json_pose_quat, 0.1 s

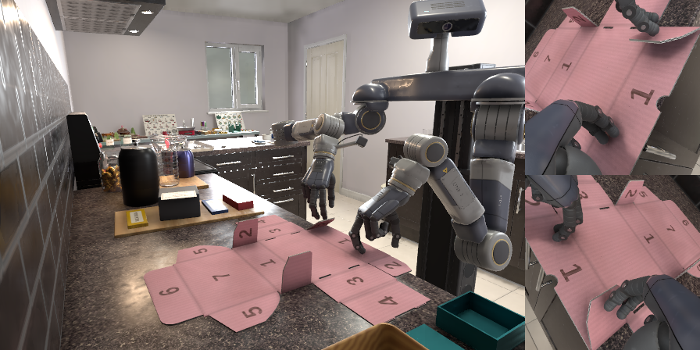R 403 -43 55, -16 -1 -99, 87 47 -14, 62, tips 15 8 124, 27 85 126, 6 86 125, -10 40 66, -22 39 60. L 405 145 22, -6 11 -99, -88 47 11, 62, tips 15 -8 124, 24 -85 125, 6 -86 125, -10 -40 66, -21 -39 60. Base. Camera 974 643 350, -47 -86 -22, -88 48 -2
{"right": {"position": [0.403, -0.043, 0.055], "rotation": [0.068, -0.515, -0.853, 0.044], "gripper": 0.062, "thumb": [0.015, 0.008, 0.124], "index": [0.027, 0.085, 0.126], "middle": [0.006, 0.086, 0.125], "ring": [-0.010, 0.040, 0.066], "little": [-0.022, 0.039, 0.060]}, "left": {"position": [0.405, 0.145, 0.022], "rotation": [0.000, -0.511, 0.857, 0.064], "gripper": 0.062, "thumb": [0.015, -0.008, 0.124], "index": [0.024, -0.085, 0.125], "middle": [0.006, -0.086, 0.125], "ring": [-0.010, -0.040, 0.066], "little": [-0.021, -0.039, 0.060]}, "base": [0.000, 0.000, 0.000]}

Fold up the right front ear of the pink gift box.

{"right": {"position": [0.403, -0.028, 0.039], "rotation": [0.022, -0.511, -0.857, 0.066], "index": [0.026, 0.086, 0.126], "ring": [-0.010, 0.041, 0.066], "little": [-0.021, 0.038, 0.060]}, "left": {"position": [0.403, 0.149, 0.019], "rotation": [-0.008, -0.510, 0.857, 0.078], "gripper": 0.066, "index": [0.026, -0.093, 0.125]}}
